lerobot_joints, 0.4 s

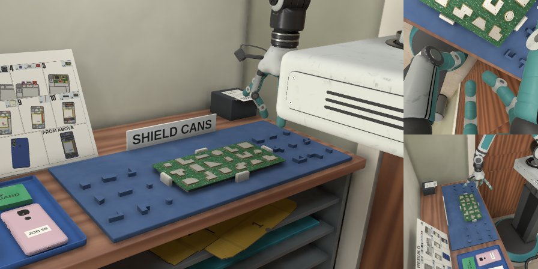R joints 25 30 126 0 23 96, 431 -171 172, 1 0 -100, -52 -86 0, 37, tips 0 -27 147, 112 -36 130, 15 21 147, -15 21 147, -112 -37 129. Torso joints 888. Base. Camera -129 623 474, 66 -66 -36, -69 -72 5
{"j1.pos": 25.0, "j2.pos": 30.3, "j3.pos": 126.5, "j4.pos": 0.4, "j5.pos": 22.9, "j6.pos": 95.8, "grip.pos": 23, "thumb_x.pos": 0.0, "thumb_y.pos": -26.5, "thumb_z.pos": 147.0, "index_x.pos": 111.6, "index_y.pos": -36.4, "index_z.pos": 130.3, "middle_x.pos": 15.2, "middle_y.pos": 21.2, "middle_z.pos": 146.7, "ring_x.pos": -15.5, "ring_y.pos": 21.1, "ring_z.pos": 146.7, "little_x.pos": -112.5, "little_y.pos": -36.5, "little_z.pos": 128.9, "t1.pos": 887.8, "forward.pos": 0.0, "left.pos": 0.0, "turn_left.pos": 0.0}

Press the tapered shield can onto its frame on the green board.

{"j1.pos": 25.5, "j2.pos": 29.3, "j3.pos": 128.5, "j4.pos": 0.3, "j5.pos": 22.1, "j6.pos": 95.4, "grip.pos": 23, "thumb_x.pos": 0.0, "thumb_y.pos": -26.3, "thumb_z.pos": 146.9, "index_x.pos": 113.6, "index_y.pos": -37.1, "index_z.pos": 128.2, "middle_x.pos": 15.4, "middle_y.pos": 22.0, "middle_z.pos": 147.0, "ring_x.pos": -15.5, "ring_y.pos": 21.2, "ring_z.pos": 146.7, "little_x.pos": -111.7, "little_y.pos": -36.9, "little_z.pos": 129.4, "t1.pos": 887.9, "forward.pos": 0.0, "left.pos": 0.0, "turn_left.pos": 0.0}
